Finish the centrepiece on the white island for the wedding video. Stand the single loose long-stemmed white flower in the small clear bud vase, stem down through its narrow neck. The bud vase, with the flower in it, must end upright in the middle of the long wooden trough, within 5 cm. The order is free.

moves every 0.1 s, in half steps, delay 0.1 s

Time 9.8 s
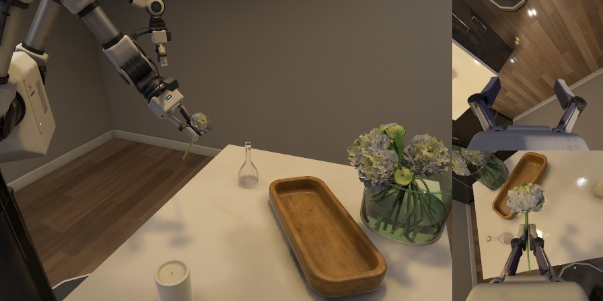C527 R474583442567570476440532427004e395480436 L427569585500600500467500594096e358483561

R545444554479472475500
R548446555478472476500
R549448557476472475500
R550452558478472474500
R549456561479472475500
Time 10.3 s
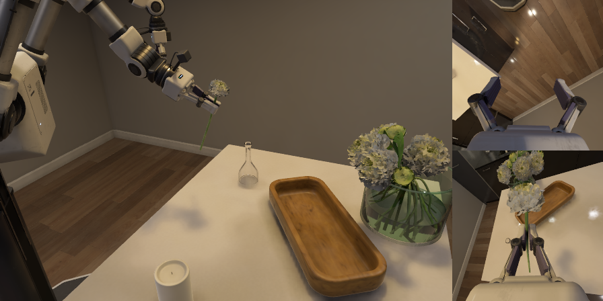C527 R486570455584551481464526410004e391481451 L427569585500600500467500594096e358483561

R553460563479472475500
R553466563479472475500
R554472565479472475500
R554480565479472475500
R553486563479474475500
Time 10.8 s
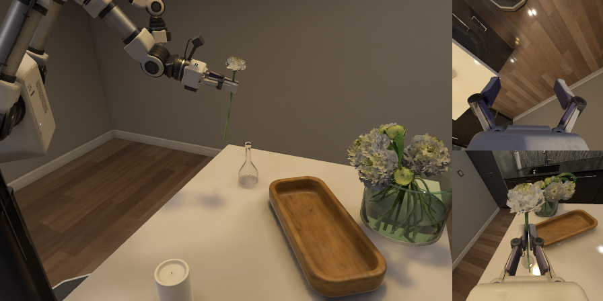C527 R499562471595531495490513401004e394486460 L427569585500600500467500594096e358483561

R547494558480476477500
R539500546484480482500
R523502528490486488500
R508500509
hold
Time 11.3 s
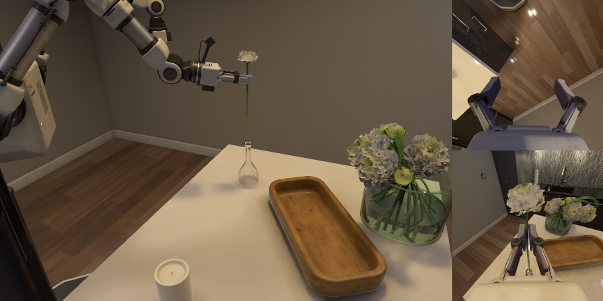C527 R509561483598518507507499400004e402493464 L427569586500600500467500594096e357483561

hold
hold
hold
hold
R501500494
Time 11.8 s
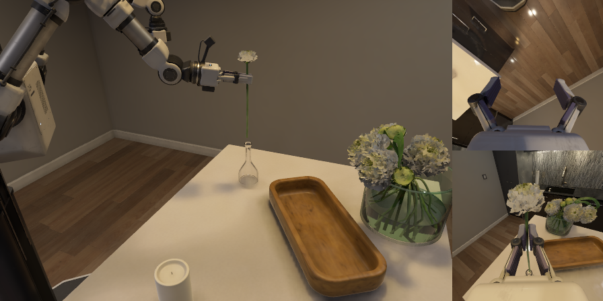C527 R508561483598517507507500400004e403493464 L426569585500600500467500594096e357483561

R501500494
hold
hold
hold
R494508502502500499500
R493518504501500497500
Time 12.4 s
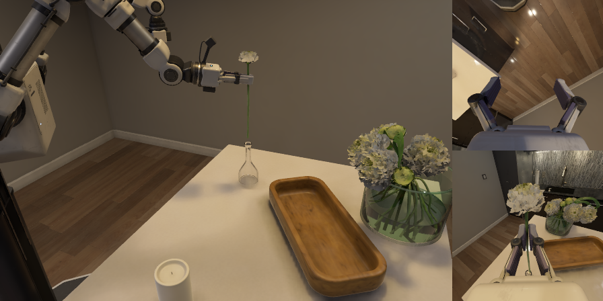C527 R509561483598517507507500400004e403494463 L427569585500600500467500594096e357483561

R493532504501500497500
R497542502
R497558499
R499572498
R498582497
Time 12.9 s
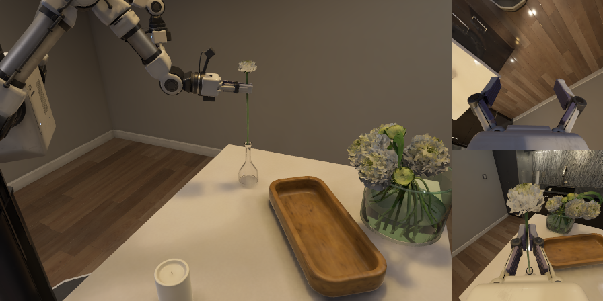C527 R508570484598516507507500400004e408499466 L427569586500600500467500594096e358483561

R498584497
R497584499
R497578499
R497570499
R496558498
